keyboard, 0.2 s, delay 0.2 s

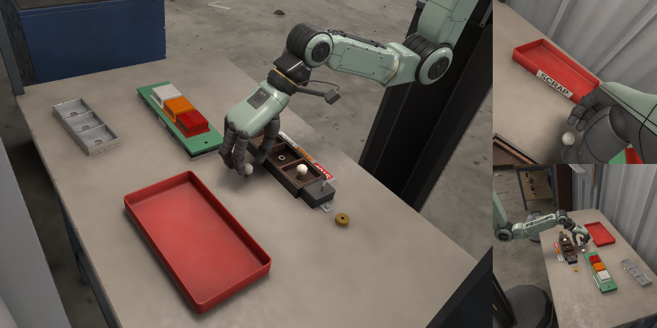R 63 548 643, 0 100 0, -82 0 -57, 35, tips 19 29 149, 31 83 150, 8 83 150, -13 48 80. Base. Camera 597, 7 65 75, 99 -10 0

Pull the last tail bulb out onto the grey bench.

> d37 r6 x1
